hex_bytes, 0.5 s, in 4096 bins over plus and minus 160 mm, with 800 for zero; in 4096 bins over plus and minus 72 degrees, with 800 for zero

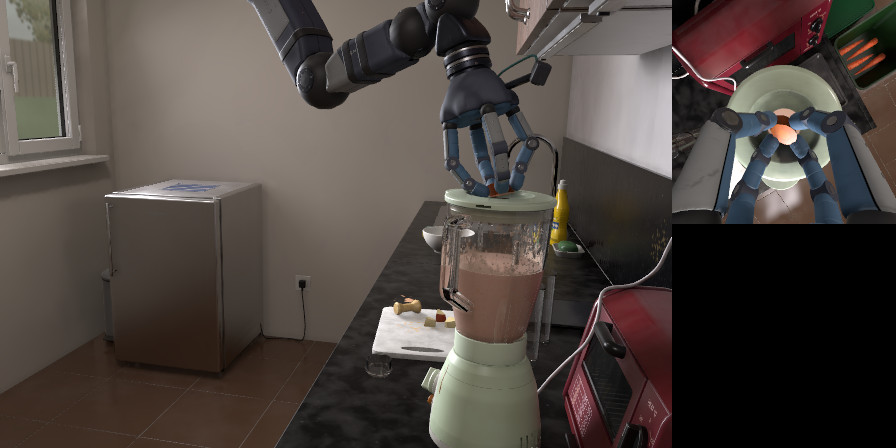R 212 102 775, 24 94 -25, -97 24 -1, 25, tips 0 -21 146, 19 0 146, 0 19 146, -18 0 146. Base. Camera 1271, 0 20 98, 100 -1 0

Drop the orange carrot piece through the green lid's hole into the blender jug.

800800800800800800D1A80079382B8967F284080B8918387527FE848800800800
